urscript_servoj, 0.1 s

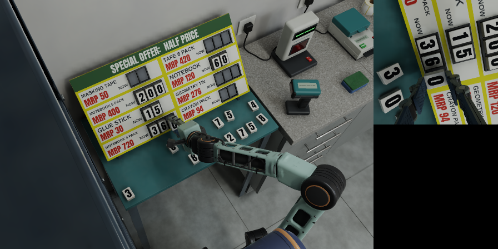R joints 71 24 100 124 -80 30 -18, 565 126 97, 74 13 -66, 65 12 75, 41. Torso joints 178. Base. Camera -84 331 1334, 45 -17 -87, -33 -94 2
servoj([1.2384, 0.4148, 1.7419, 2.1671, -1.4019, 0.5214, -0.3117])
rq_move(180)
set_torso([0.178])
set_base([0.000, 0.000, 0.0000])

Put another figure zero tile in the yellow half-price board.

servoj([1.2053, 0.3848, 1.6708, 2.1754, -1.4836, 0.4641, -0.2291])
rq_move(196)
set_torso([0.179])
